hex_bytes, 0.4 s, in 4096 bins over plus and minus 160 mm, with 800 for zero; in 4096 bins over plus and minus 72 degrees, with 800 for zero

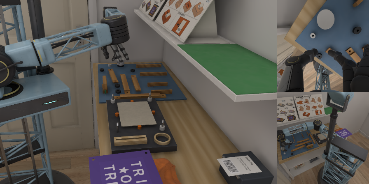R -165 523 1551, -1 100 -2, 78 -1 -63, 32, tips 0 -29 176, 30 125 156, 0 27 178, -30 124 157. Base. Camera 621, 2 45 89, 100 -4 0

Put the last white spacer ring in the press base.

9AF6138F38097FC8E4C9F800800800800800800800800800800800800800800800
